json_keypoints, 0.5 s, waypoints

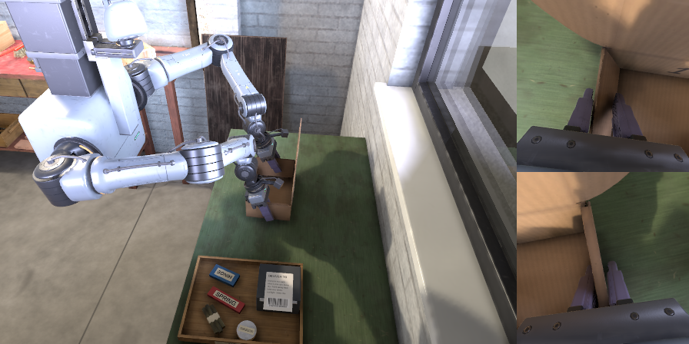R 523 23 22, 39 -12 -91, -5 -99 11, 18. L 534 254 51, 44 4 -90, -4 -100 -7, 31. Base. Camera 586 -842 1000, -9 74 -67, 99 12 0
{"right": {"points": [476.7, 37.6, 131.2, 524.2, 42.0, 19.5, 522.4, 3.9, 23.8]}, "left": {"points": [481.0, 248.9, 158.8, 533.1, 228.3, 49.6, 535.4, 279.3, 53.0]}, "base": [0.0, 0.0, 0.000]}

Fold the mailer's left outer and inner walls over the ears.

{"right": {"points": [471.4, 38.3, 120.6, 524.0, 50.1, 9.7, 521.5, -5.8, 17.0]}, "left": {"points": [480.8, 254.5, 140.5, 532.4, 247.6, 31.0, 534.0, 282.6, 35.2]}, "base": [-0.1, 0.0, 0.000]}
